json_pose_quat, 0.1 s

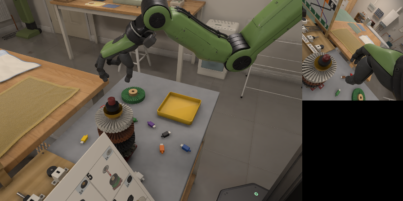R 602 -283 259, 4 -7 -100, 95 -31 6, 49, tips 15 14 124, 23 79 125, 6 79 125, -10 40 66. Camera 604 251 594, -15 -76 -63, -98 21 -1
{"arm": {"position": [0.602, -0.283, 0.259], "rotation": [0.041, 0.811, 0.584, -0.002], "gripper": 0.049, "thumb": [0.015, 0.014, 0.124], "index": [0.023, 0.079, 0.125], "middle": [0.006, 0.079, 0.125], "ring": [-0.010, 0.040, 0.066]}}

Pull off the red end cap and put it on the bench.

{"arm": {"position": [0.616, -0.233, 0.280], "rotation": [0.021, 0.780, 0.626, 0.003], "gripper": 0.050, "middle": [0.006, 0.080, 0.125]}}
